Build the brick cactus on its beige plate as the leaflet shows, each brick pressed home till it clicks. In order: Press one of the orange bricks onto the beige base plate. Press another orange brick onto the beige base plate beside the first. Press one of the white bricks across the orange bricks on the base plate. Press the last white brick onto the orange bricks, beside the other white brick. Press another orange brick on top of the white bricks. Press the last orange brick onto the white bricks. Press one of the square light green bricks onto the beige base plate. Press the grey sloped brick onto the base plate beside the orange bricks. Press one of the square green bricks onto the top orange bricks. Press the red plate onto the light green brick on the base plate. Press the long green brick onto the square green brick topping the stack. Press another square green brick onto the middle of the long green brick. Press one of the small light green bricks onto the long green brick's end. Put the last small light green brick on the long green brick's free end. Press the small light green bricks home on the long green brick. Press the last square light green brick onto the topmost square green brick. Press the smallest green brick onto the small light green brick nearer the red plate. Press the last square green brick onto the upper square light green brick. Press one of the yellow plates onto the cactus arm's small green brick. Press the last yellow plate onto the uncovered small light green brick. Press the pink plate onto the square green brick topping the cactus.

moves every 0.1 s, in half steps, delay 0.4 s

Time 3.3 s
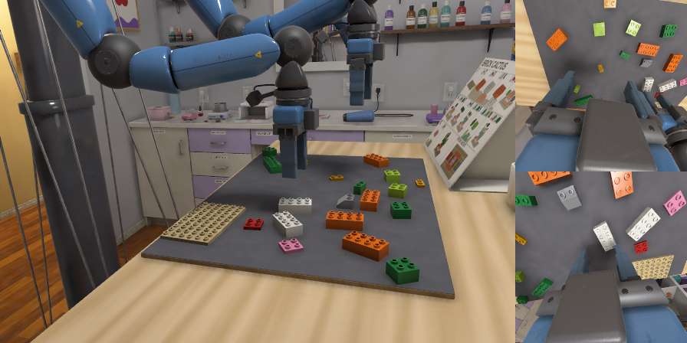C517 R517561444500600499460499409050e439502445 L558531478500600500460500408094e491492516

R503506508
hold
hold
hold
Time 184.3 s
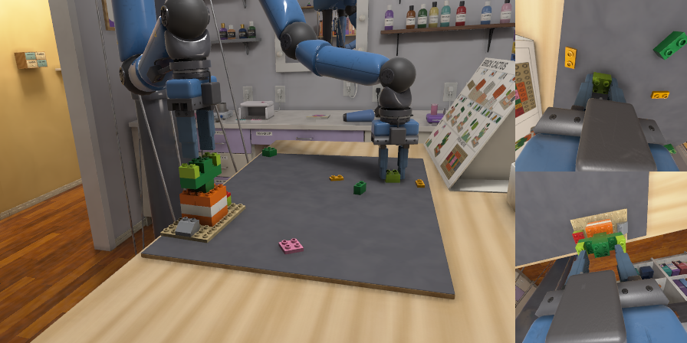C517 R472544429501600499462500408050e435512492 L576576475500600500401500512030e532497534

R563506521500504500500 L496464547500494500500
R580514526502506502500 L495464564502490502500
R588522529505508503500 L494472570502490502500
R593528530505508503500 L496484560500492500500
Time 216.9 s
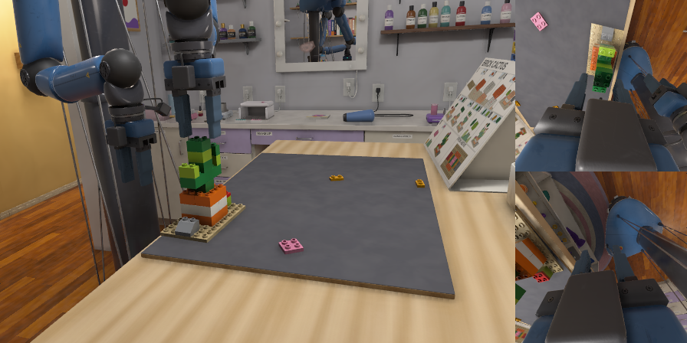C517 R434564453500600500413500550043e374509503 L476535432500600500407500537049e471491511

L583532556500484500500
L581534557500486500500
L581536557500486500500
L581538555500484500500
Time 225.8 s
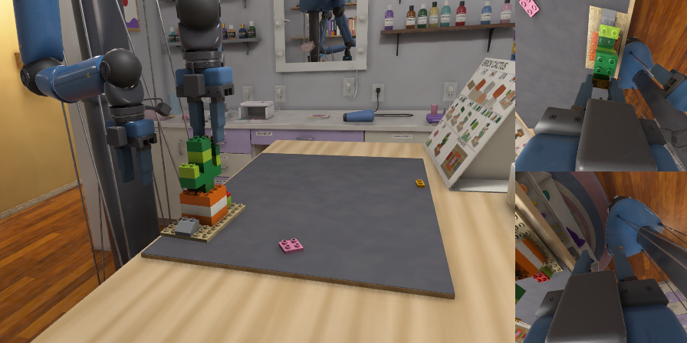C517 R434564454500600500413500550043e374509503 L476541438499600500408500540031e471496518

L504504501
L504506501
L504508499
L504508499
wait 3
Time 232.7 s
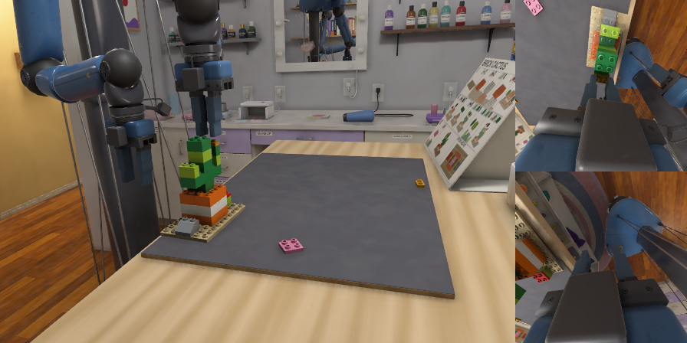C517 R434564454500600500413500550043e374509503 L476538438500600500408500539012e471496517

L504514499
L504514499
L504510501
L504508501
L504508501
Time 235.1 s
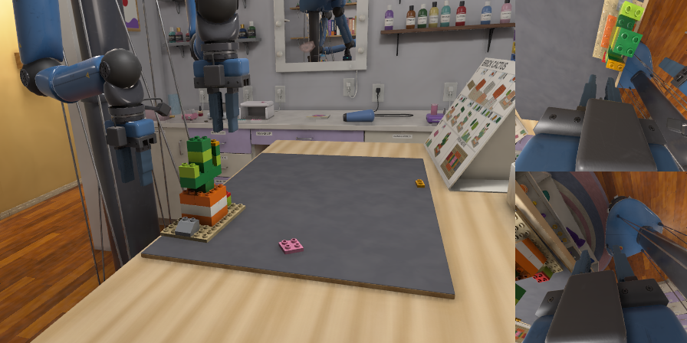C517 R434564453500600500413500550043e374509503 L488538447500600500403500525035e476500526

L582526561500464500500
L582528561500464500500
L582528561502464500500
L582530561502464500500
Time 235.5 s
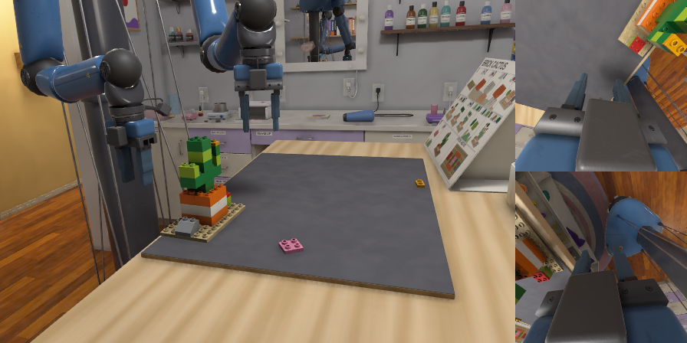C517 R434564454500600500413500550043e374509503 L506542461500600500400500497050e480504535

L582530561500464498500
L582530561500464498500
L580530561502464500500
L580532559502464500500
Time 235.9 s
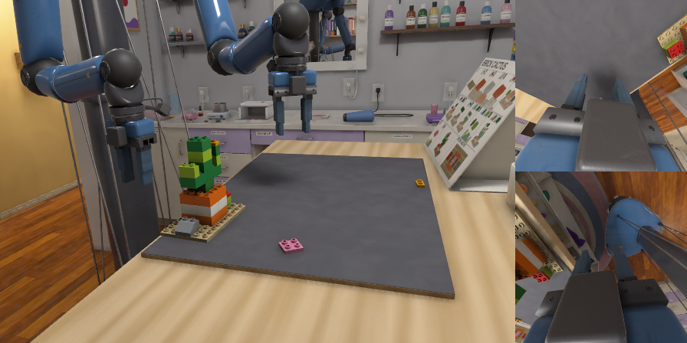C517 R434564454500600500413500550043e374509503 L523547474499600500405499470050e484506542

L582532559500464500500
L582532559500464500500
L582532559500464498500
L582532561500464498500
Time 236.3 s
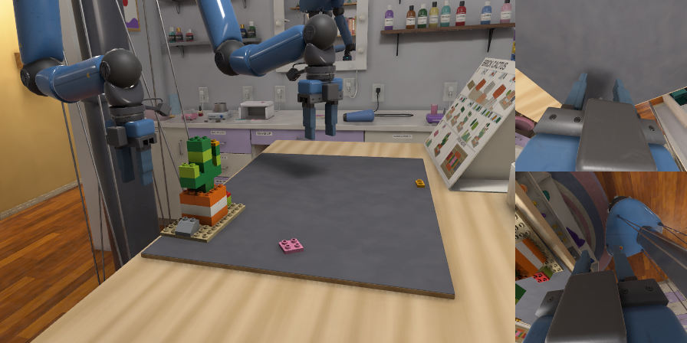C517 R434564454500600500413500550043e374509503 L540553488500600500417500445050e489506546

L582532559500464500500
L574528552502466500500
L563526546502472500500
L546520532500480500500
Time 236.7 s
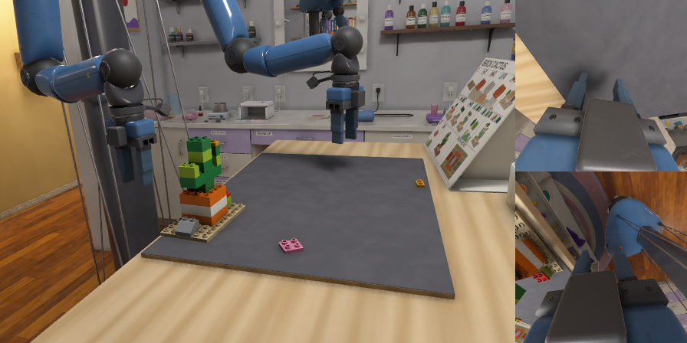C517 R434564453500600500413500550043e374509503 L557559502500600500435500424050e496504549

L530514519500488498500
L516508507
hold
L504504499500500500500
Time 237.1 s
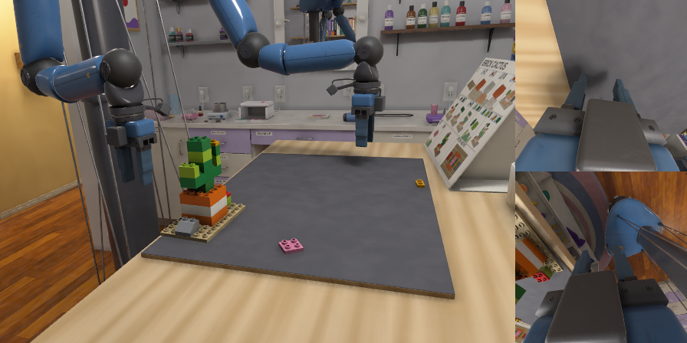C517 R434564454500600500413500550043e374509503 L572565513499600500455500411050e504501550

hold
hold
hold
hold
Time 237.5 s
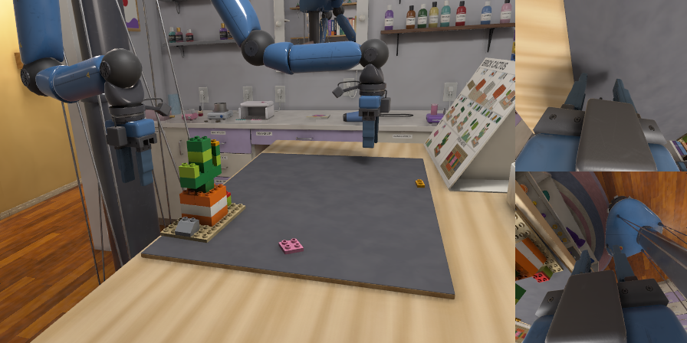C517 R434564454500600500413500550043e374509503 L574565515500600500458500409050e505501550

L504508497
hold
hold
L506504499
hold
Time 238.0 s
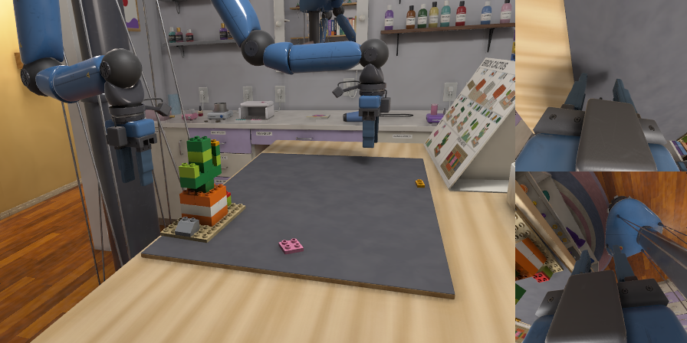C517 R434564454500600500413500550043e374509503 L574565515500600500458500409050e505501550

B502499499
B507496496
B514493491
B521489487
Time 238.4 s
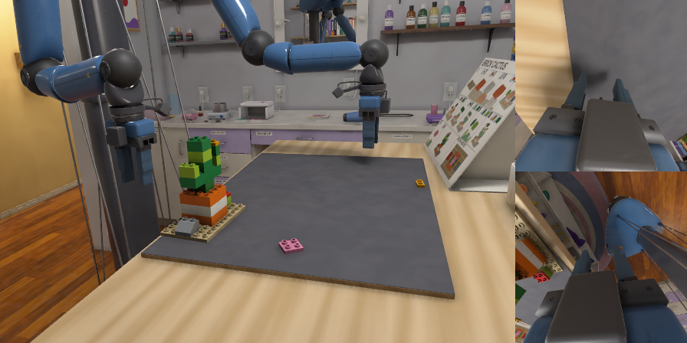C517 R434564453500600500413500550043e374509503 L574565514500600500458500409050e505500550

B527486484
B532483481
B534482479
B534482479
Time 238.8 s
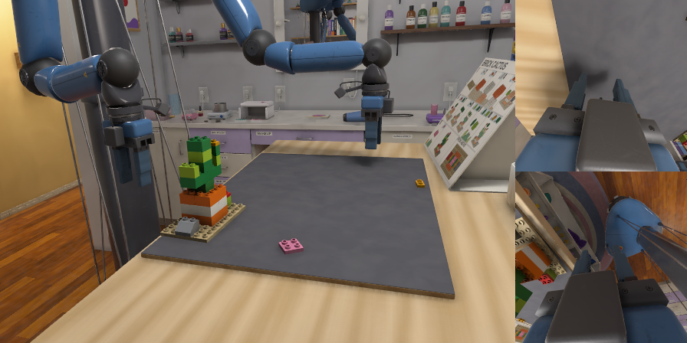C517 R434564448500600500415500552043e376509498 L575565505500600499456500410050e508500542

B532483480
B529485482
B524487485
B519490488
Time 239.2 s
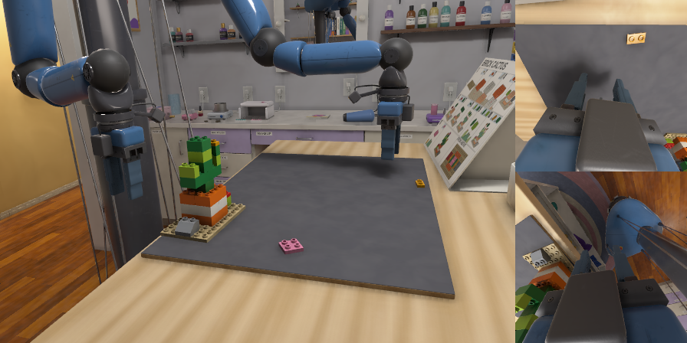C517 R434565430500600501418500557043e379509485 L579566478500600500451500413050e513500520

B512494492
hold
hold
hold
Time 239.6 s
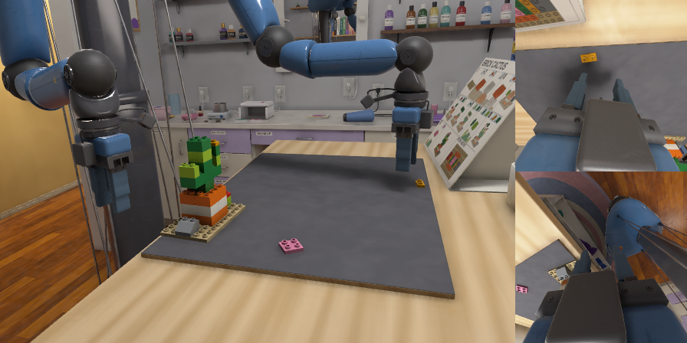C517 R433565418500600501421500561043e380509477 L579566460500600500447500415050e516500506

hold
hold
hold
R506504497 L505506495 B500500500
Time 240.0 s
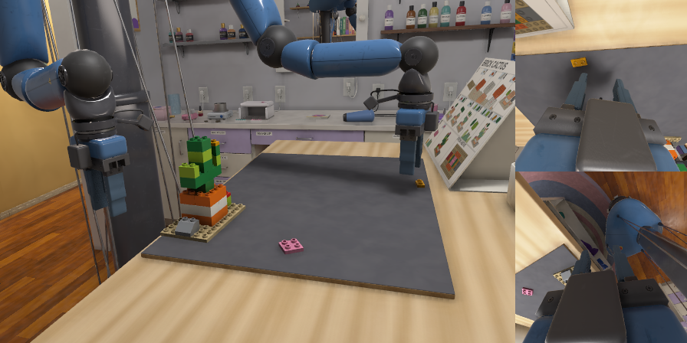C517 R432564417500600500421500562043e380509474 L579565457500600500446500416050e516500502

hold
hold
hold
hold
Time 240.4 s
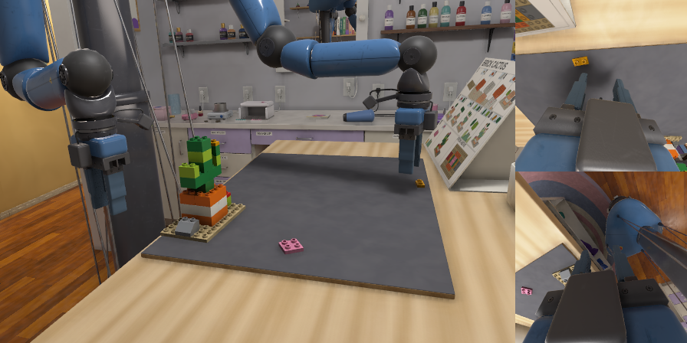C517 R432565417500600500421500562043e380509474 L579565457500600500446500416050e516500502

hold
hold
hold
L511510506500496500500
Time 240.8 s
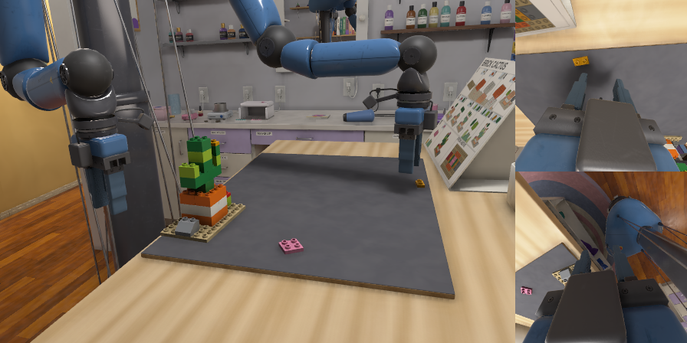C517 R433564417500600500421500562043e380509474 L579565458500600500446500416050e516500502

L519512515500492500500
L526514520500484500500
L528516519500478500500
L528516519500474500500
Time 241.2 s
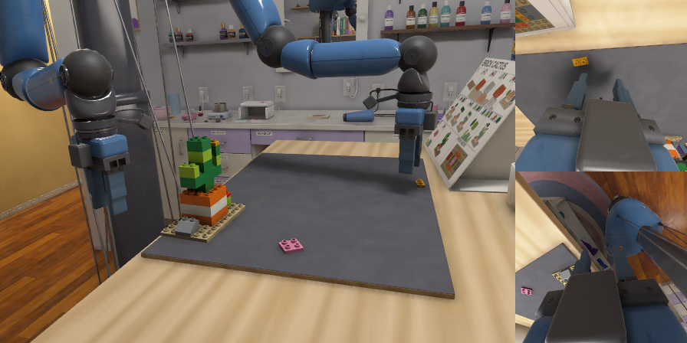C517 R433565417500600500421500562043e380509474 L580566458500600500447500415050e516500502

L530516519500472500500
L527514517500472500500
L523514516500476502500
L519512513500484500500
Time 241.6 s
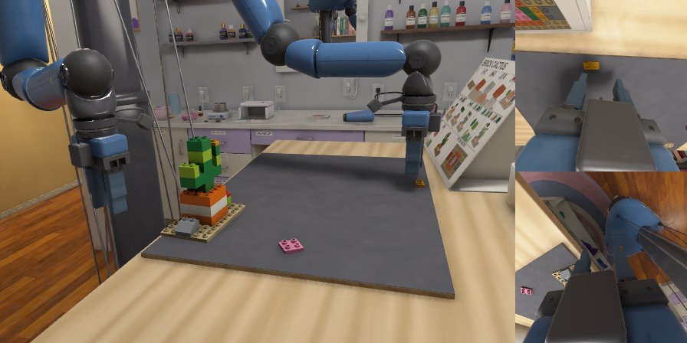C517 R433564417500600500421500562043e380509474 L584568462500600500458500409050e519499503

L515510505500490500500
hold
L506506499
hold
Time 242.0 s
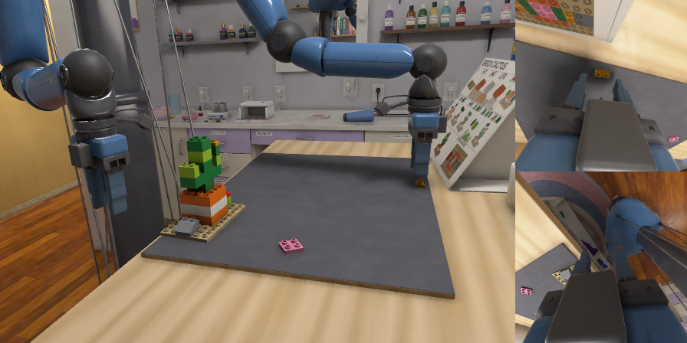C517 R433564417500600500421500562043e380509474 L589570467500600500477500403050e523498504

hold
L503512493
L502520489500502500500
L504530491
L505538495
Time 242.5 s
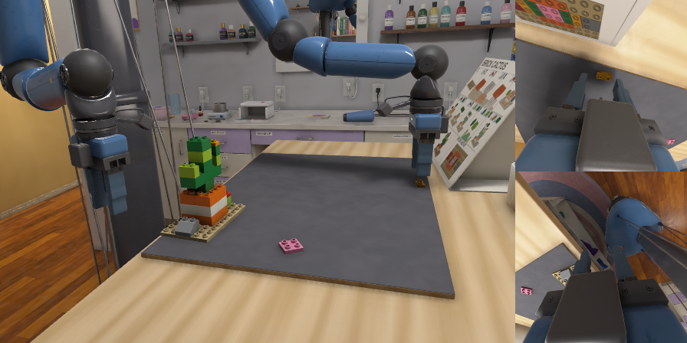C517 R433564417500600500421500562043e380509474 L589570467500600500479500402050e523497504

L506532497
L508522499
L506516499
hold
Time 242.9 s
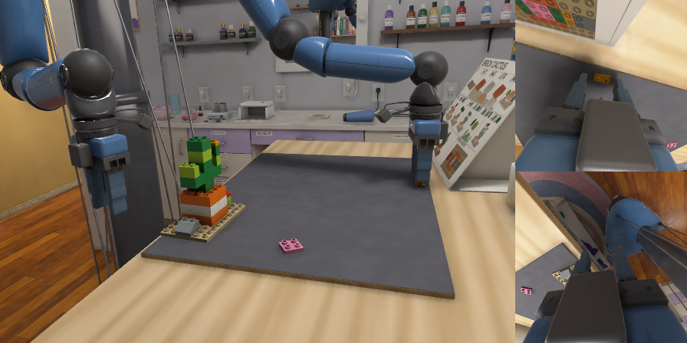C517 R433564417500600500421500562043e380509474 L589575466500600500479500402050e524496502

hold
hold
L506508497500500500460
L506508499500500500460
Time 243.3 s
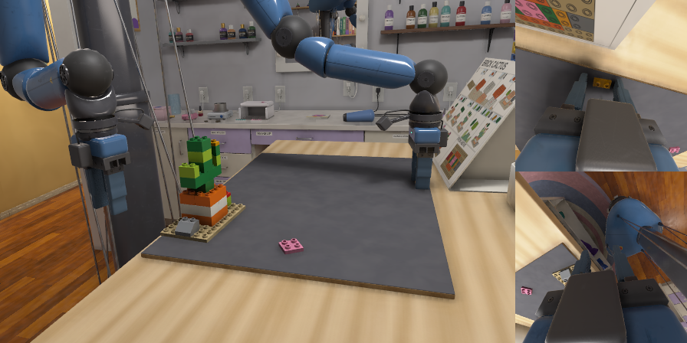C517 R433564417500600500421500562043e380509474 L589577466500600500479500402050e525496502

L506506499500500500460
hold
L506508497500500500460
L506508497500500500467
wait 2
R499502496 L504500497
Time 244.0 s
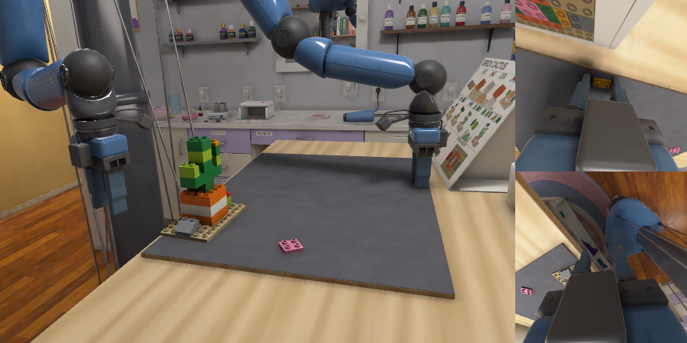C517 R433564417500600500421500562043e380509474 L589577466500600500479500402031e525496502

R490502490500502500500 L499486492
R478502482500506500500 L484476478500494502500
R466502471500514500500 L462472458500486502500
R459502467500518500500 L441472443502478500500
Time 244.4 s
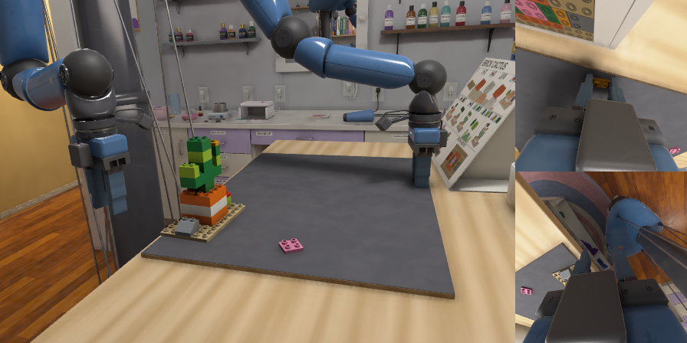C517 R432564417500600500421500562043e380509474 L589577466501600500479500402031e524496502

R459502467500518502500 L431470433500472500500
R466502471498516502500 L425472430500470502500
R478502482498512500500 L423474431500470502500
R490502490 L423476433500470500500
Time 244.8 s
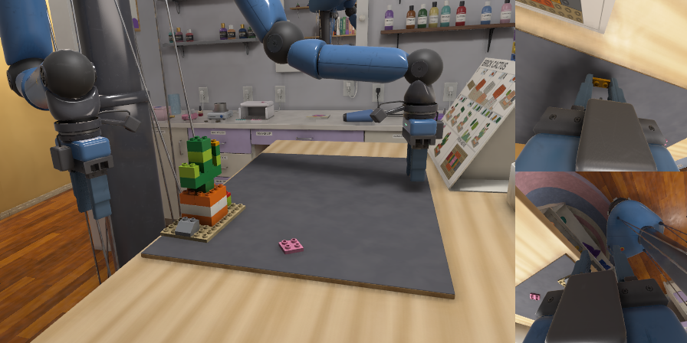C517 R425564411501600501427500569043e383509477 L580570458501600500488500401031e517500501

R499502496500502502500 L421476435498470500500
L419476435498468502500
L418478438500468502500
L416478440500470502500
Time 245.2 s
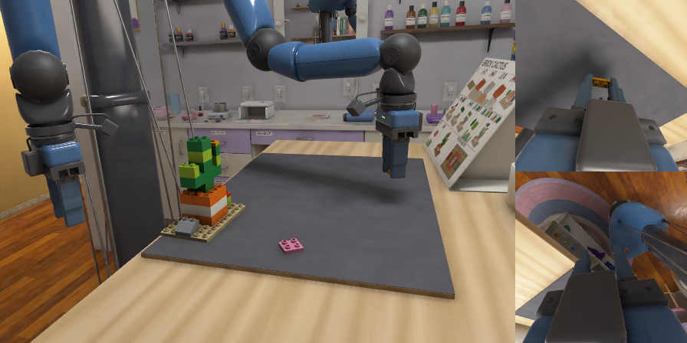C517 R419564407501600500433500575043e385509478 L565563444501600501509501400031e510502499

L414478442498470500500
L413478444498468500500
L411478447500468502500
L410478449500470502500
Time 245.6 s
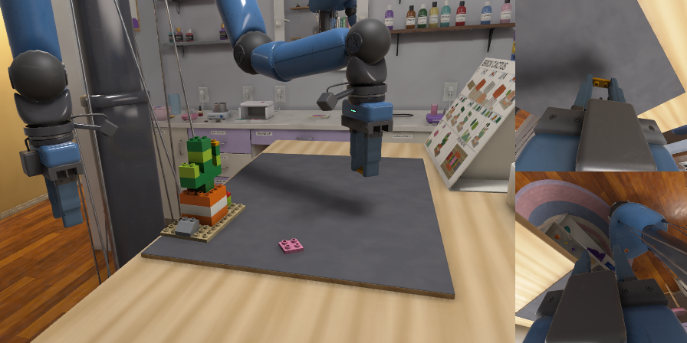C517 R419564406500600500434500575043e386509478 L546557430501600501532500405031e503503496

L406480454498470500500
L404482460498470500500
L401482467500468502500
L398482476500468502500
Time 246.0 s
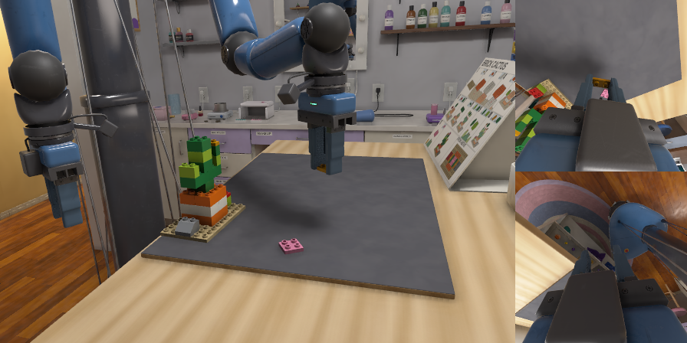C517 R419564406500600500434500575043e386509478 L526551418501600500553500415031e496503491

L398486488500470502500
L397488502500470502500
L398492518500468502500
L409496535500470500500
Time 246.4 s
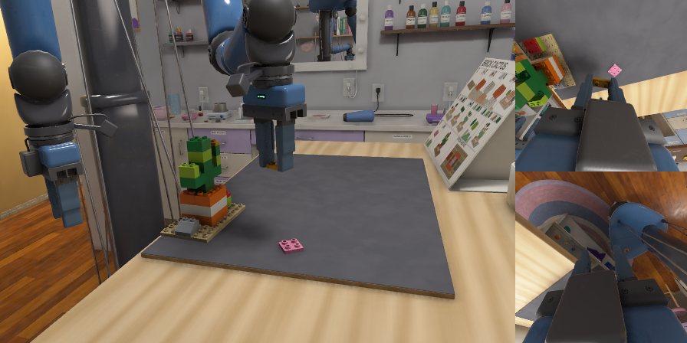C517 R419564406500600500434500575043e386509478 L500546409501600500574500432031e487502487

L427500546500474500500
L449504546500480502500
L469506534500486502500
L487504519500492502500
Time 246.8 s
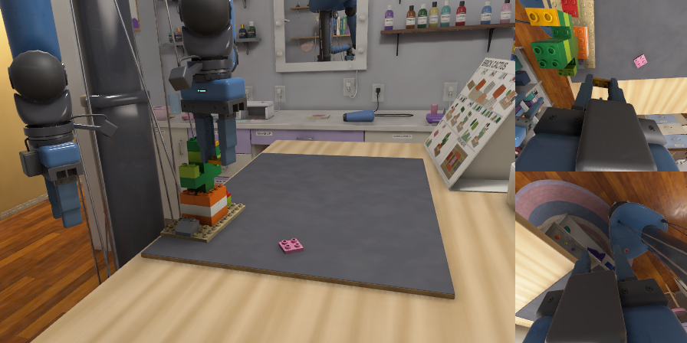C517 R419564406500600500434500575043e386509478 L478543413501600500587499451031e480505491

L497504507
hold
hold
hold
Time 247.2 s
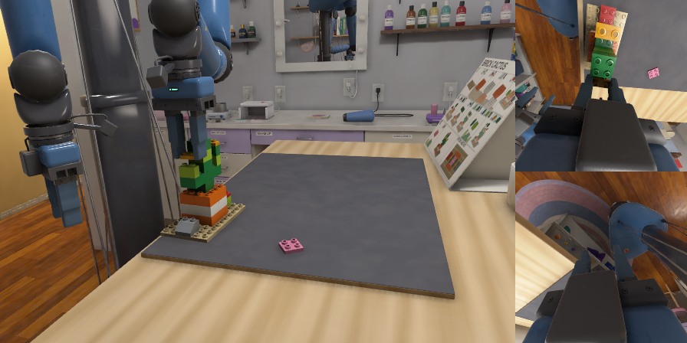C517 R419564406500600500434500575043e386509478 L469543421500600500592500461031e477507498

hold
hold
R506502501 L504500501
hold
hold
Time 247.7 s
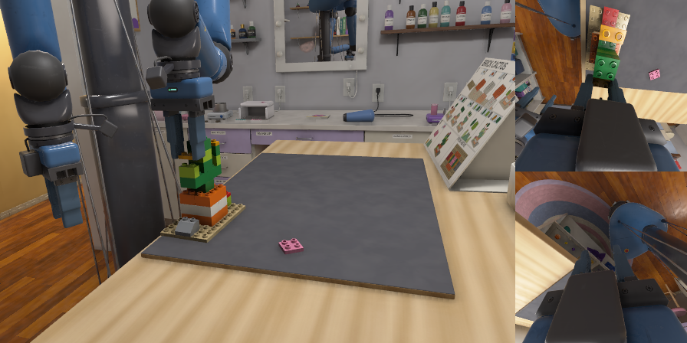C517 R419564406500600500434500575043e386509478 L469544421500600500592500461031e477507498

hold
hold
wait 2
L501506496
L501510494
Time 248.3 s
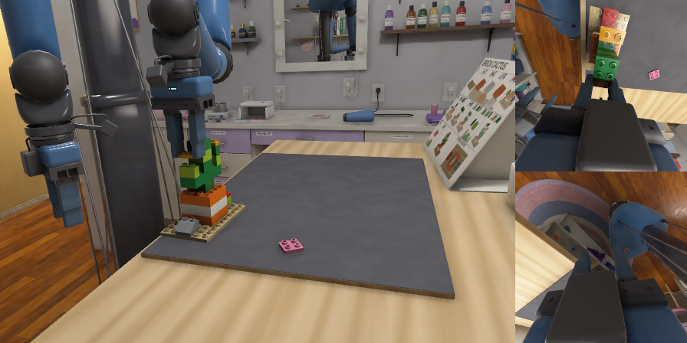C517 R419564406500600500434500575043e386509478 L469543421500600500592500461031e477507498

L501512496
L504510497
L504508499
hold
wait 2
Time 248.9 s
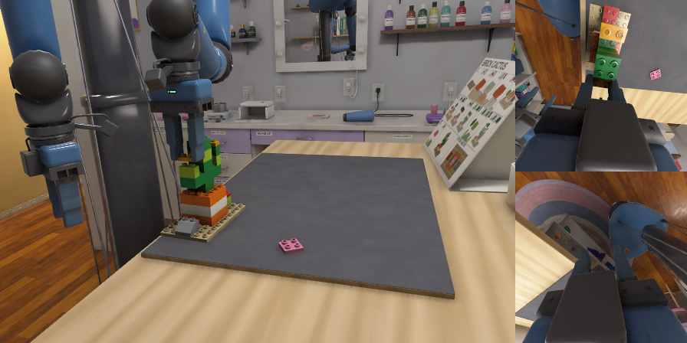C517 R419564406500600500434500575043e386509478 L468545420500600500592500461031e477507498

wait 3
L504504499
L502506500
L502506500
L504508499
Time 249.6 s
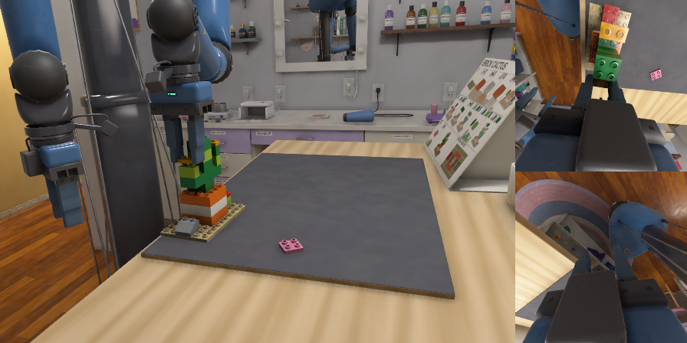C517 R419564406500600500434500575043e386509478 L468545420500600500592500461031e477507498

hold
hold
hold
hold
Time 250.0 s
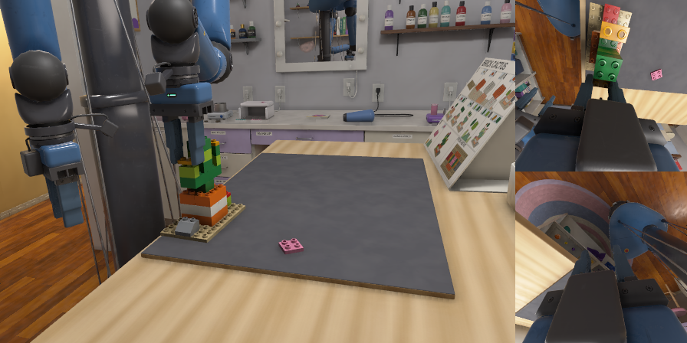C517 R419564406500600500434500575043e386509478 L468546420500600500592500461031e477507498

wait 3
L502506500
L504510499
L504512499
hold
L504510499
L504508499
L504506501
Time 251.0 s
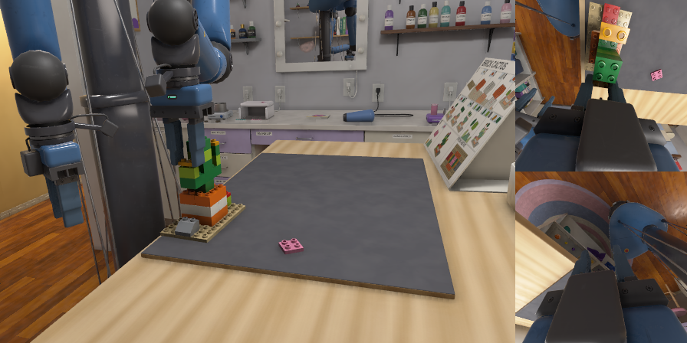C517 R419564406500600500434500575043e386509478 L468547420500600500592500461031e477507498

L504502501
hold
hold
L504502499500502500519
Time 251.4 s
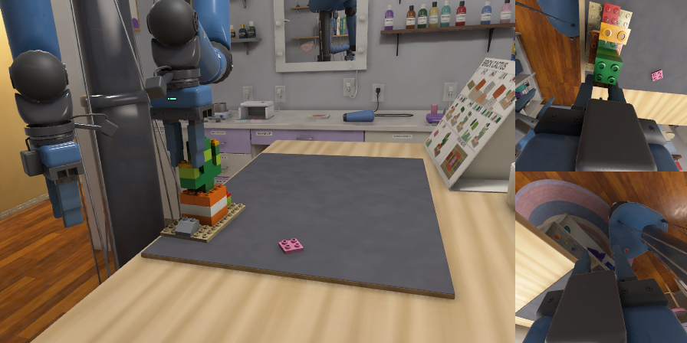C517 R419564406500600500434500575043e386509478 L468547420500600500592500461031e477507498

hold
hold
hold
hold
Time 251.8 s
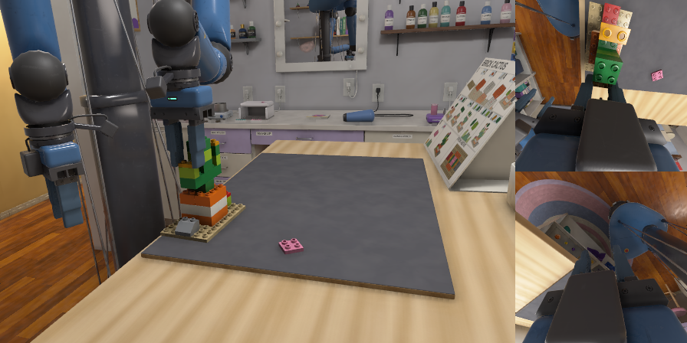C517 R419564406500600500434500575043e386509478 L468547420500600500592500461031e477507498

hold
L502500500
L504488499
L507476495500502500500
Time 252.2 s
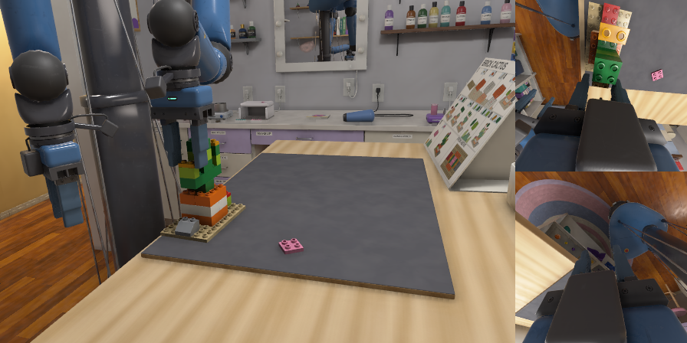C517 R419564406500600500434500575043e386509478 L468547420500600500592500461050e477507498

L522474476500510500500
L539480454500520500500
L549500445500528502500
L555522441500532500500
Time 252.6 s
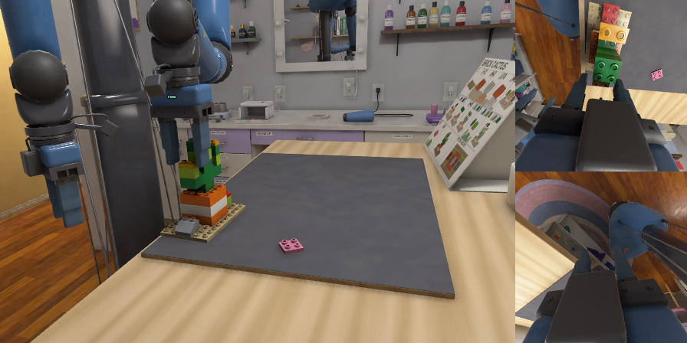C517 R419564406500600500434500575043e386509478 L469545420500600500592500460050e477507497

L557536443500534500500
L556542447500534500500
L557548455500534500500
L558550459498534500500
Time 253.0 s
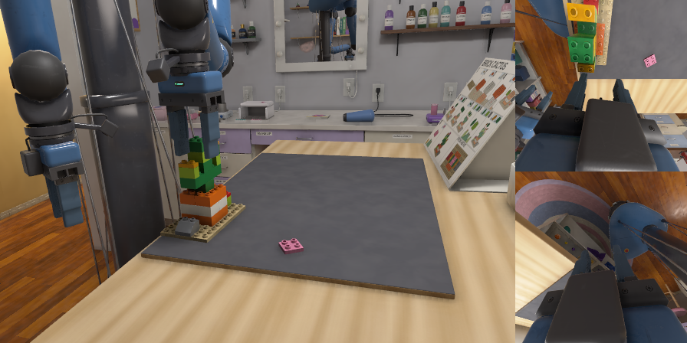C517 R419564406500600500434500575043e386509478 L477542410500600500584500446050e480503487

L561552465498536500500
L562554473500536498500
L564556484500534498500
L566556496498534500500
